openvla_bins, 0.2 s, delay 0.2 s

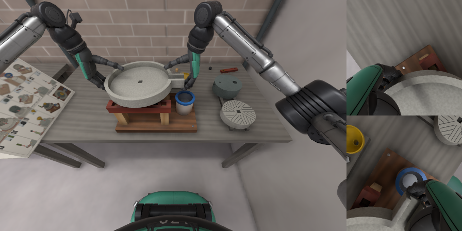R 10 -164 479, -76 29 58, 64 49 60, 89, tips 15 -5 124, 21 101 124, 4 98 125, -12 98 122, -27 97 106. L -237 -160 479, 78 30 55, 62 -48 -62, 90, tips 15 5 125, 21 -102 124, 4 -99 125, -13 -99 122, -27 -98 106. Base. Head 0 42. Camera 512, 0 -60 -80

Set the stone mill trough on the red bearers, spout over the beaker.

128 130 132 128 126 129 195 128 128 128 128 128 128 128 128 128 128 128 128 128 128 128 128 129 131 129 127 129 200 128 128 128 128 128 128 128 128 128 128 128 128 128 128 128 128 128 128 128 128
